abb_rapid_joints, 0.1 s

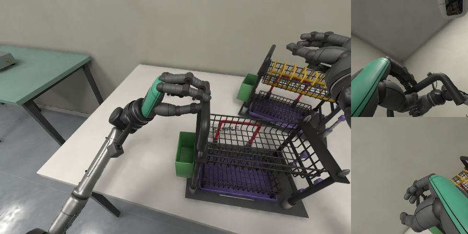R joints 10 40 12 141 4 -53 117, 536 -293 362, 88 48 -6, 48 -86 17, 25, tips 15 27 124, 23 67 125, 6 67 125, -10 40 66, -22 39 59. L joints 26 13 -23 107 141 -60 -80, 392 -52 309, -17 -99 3, 0 -3 -100, 11, tips 15 -32 124, 24 -58 126, 6 -58 125, -10 -41 58, -21 -38 55. Torso joints 197. Base. Head 0 34. Camera 167 0 486, 71 0 -71, 0 -100 0
T_ROB_R: MoveAbsJ [10.2,39.9,12.0,140.9,4.4,-53.3,117.0], vmax, fine, tool0;
T_ROB_R: g_MoveTo 25.4;
T_ROB_R: Set_thumb [14.9,26.7,124.0];
T_ROB_R: Set_index [23.4,67.0,125.0];
T_ROB_R: Set_middle [6.5,67.1,125.2];
T_ROB_R: Set_ring [-9.7,39.9,65.8];
T_ROB_R: Set_little [-21.6,38.9,59.4];
T_ROB_L: MoveAbsJ [26.3,12.9,-23.4,107.3,141.1,-60.0,-80.0], vmax, fine, tool0;
T_ROB_L: g_MoveTo 10.6;
T_ROB_L: Set_thumb [15.0,-32.4,124.3];
T_ROB_L: Set_index [23.7,-58.1,126.2];
T_ROB_L: Set_middle [6.2,-58.0,125.4];
T_ROB_L: Set_ring [-9.6,-40.7,57.8];
T_ROB_L: Set_little [-21.1,-37.7,54.6];
Set_torso [197.3];
Set_base [0.0,0.0,0.0];
Set_head [0.0,34.4];

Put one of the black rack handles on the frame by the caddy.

T_ROB_R: Set_thumb [15.0,26.9,124.0];
T_ROB_R: Set_index [23.3,66.3,125.0];
T_ROB_R: Set_middle [6.5,66.9,125.2];
T_ROB_R: Set_ring [-9.7,40.0,65.7];
T_ROB_R: Set_little [-21.3,38.7,59.1];
T_ROB_L: MoveAbsJ [26.3,12.8,-23.5,106.9,141.0,-60.3,-80.2], vmax, fine, tool0;
T_ROB_L: g_MoveTo 0.0;
T_ROB_L: Set_thumb [16.9,-47.8,119.4];
T_ROB_L: Set_index [22.5,-51.6,124.2];
T_ROB_L: Set_middle [5.7,-50.6,122.2];
T_ROB_L: Set_ring [-9.8,-40.7,57.4];
T_ROB_L: Set_little [-20.0,-38.5,54.1];
Set_base [0.1,0.1,0.0];
Set_head [-0.1,34.4];
